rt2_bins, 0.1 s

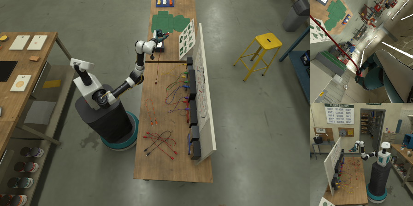R 679 -160 688, 99 -15 -8, 14 98 -14, 2, tips 16 35 124, 16 60 125, 7 45 63, -10 43 56, -22 42 51. Base. Camera 17 -968 1562, 25 40 -88, 80 -60 -5

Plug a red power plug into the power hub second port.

0 130 132 128 131 131 127 255 128 128 128 128 128 128 128 128 128 128 128 128 128 128 128 128 128 128
